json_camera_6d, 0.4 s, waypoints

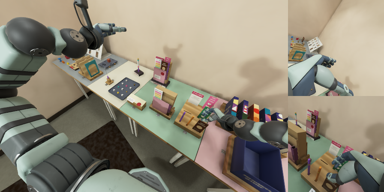R 319 112 538, -39 39 83, 53 -64 55, 25, tips 13 21 105, 20 58 105, 6 58 105, -9 34 55. L -102 -265 394, 81 -39 43, 58 54 -61, 81, tips 13 10 103, 18 -89 104, 3 -89 105, -11 -90 102. Base. Camera 673, 0 -66 -75
{"right": {"position": [0.319, 0.112, 0.538], "rotation": [-0.753, -0.656, -0.043, 0.530, -0.644, 0.553], "gripper": 0.025, "thumb": [0.013, 0.021, 0.105], "index": [0.020, 0.058, 0.105], "middle": [0.006, 0.058, 0.105], "ring": [-0.009, 0.034, 0.055]}, "left": {"position": [-0.102, -0.265, 0.394], "rotation": [-0.004, -0.752, -0.659, 0.581, 0.535, -0.613], "gripper": 0.081, "thumb": [0.013, 0.010, 0.103], "index": [0.018, -0.089, 0.104], "middle": [0.003, -0.089, 0.105], "ring": [-0.011, -0.090, 0.102]}, "base": [0.000, 0.000, 0.000]}

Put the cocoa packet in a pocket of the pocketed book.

{"right": {"position": [0.336, 0.150, 0.561], "rotation": [-0.753, -0.657, -0.034, 0.530, -0.637, 0.559], "gripper": 0.025, "thumb": [0.013, 0.021, 0.105], "index": [0.020, 0.058, 0.105], "middle": [0.006, 0.058, 0.105], "ring": [-0.009, 0.034, 0.055]}, "left": {"position": [-0.101, -0.265, 0.394], "rotation": [-0.004, -0.751, -0.660, 0.581, 0.536, -0.612], "gripper": 0.081, "thumb": [0.013, 0.010, 0.103], "index": [0.018, -0.089, 0.104], "middle": [0.003, -0.089, 0.105], "ring": [-0.011, -0.090, 0.102]}, "base": [0.000, 0.000, 0.000]}
